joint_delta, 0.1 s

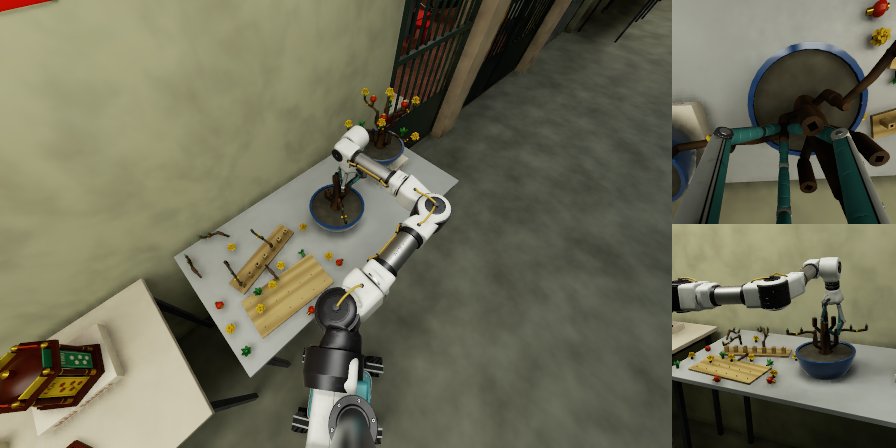R joints 87 133 -82 99 93 -84 -50, 72 -818 191, 10 -10 -99, 96 28 7, 10, tips 0 -12 199, 10 6 199, -10 5 199. Torso joints 322. Base. Head -83 58. Camera 29 -78 1053, 6 -53 -85, -99 -12 0

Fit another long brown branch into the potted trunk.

R500500500501500500501502t500499500i500501500m499500500 B500500500 E500500
